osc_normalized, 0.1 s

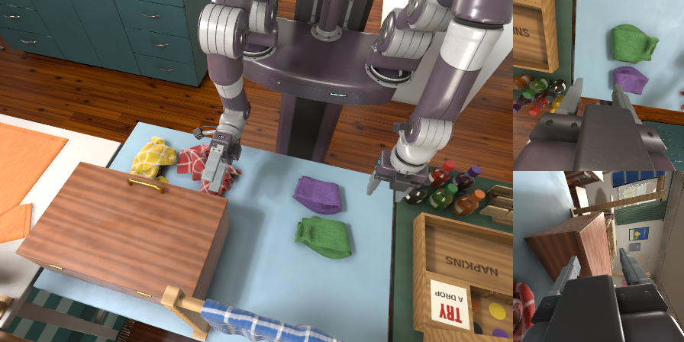R 448 -192 974, 98 -1 -21, 21 0 98, 75. L 376 227 1004, 1 1 -100, -1 -100 -1, 56. Base. Camera 816 18 1657, -53 -13 -84, -26 96 1

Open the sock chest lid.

[0.048, 0.000, -0.013, 0.000, 0.000, 0.000, -0.60, 0.000, 0.000, 0.000, 0.000, 0.000, 0.000, -0.20, 0.000, 0.000, 0.000]
